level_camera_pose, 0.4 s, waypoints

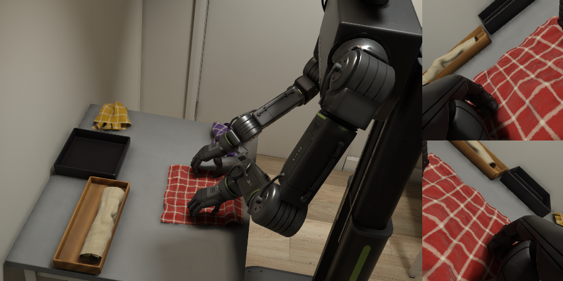R 101 1096 1183, -3 100 -7, -100 -2 2, 40, tips 12 13 104, 18 66 106, 3 65 105, -11 66 102, -23 68 92. L 98 1096 1031, -3 100 7, 100 3 -1, 40, tips 13 -13 104, 17 -66 105, 3 -66 105, -11 -66 102, -23 -68 92. Base. Camera 1111, 7 63 77, 99 -11 0
R525774546497600493400498502040t500500500i500500500m500500500r500500500l500500500 L524774508497600507600503499040t500500500i500500500m500500500r500500500l500500500 B500500500

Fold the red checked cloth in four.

R525775546497600493400498502040 L525775508497600507600503499040i500500501l500500499
